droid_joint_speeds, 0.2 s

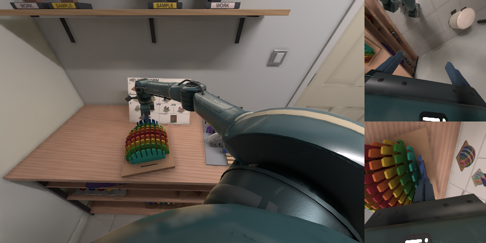R joints 80 27 -89 36 -88 77 -49, 635 -314 115, 5 8 -100, 84 -54 0, 3. L joints 169 73 -126 119 -51 115 -131, 271 330 458, 1 0 -100, 0 100 0, 110. Torso joints 468. Base. Head -45 41. Camera 89 -60 585, 54 -54 -65, -71 -71 0

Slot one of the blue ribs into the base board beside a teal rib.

[-0.06, -0.08, 0.01, -0.15, 0.00, -0.06, -0.07, 1.00, 0.00, 0.00, 0.00, 0.00, 0.00, 0.00, 0.00, 0.00, 0.000, 0.000, 0.000, 0.00, 0.00, 0.00]
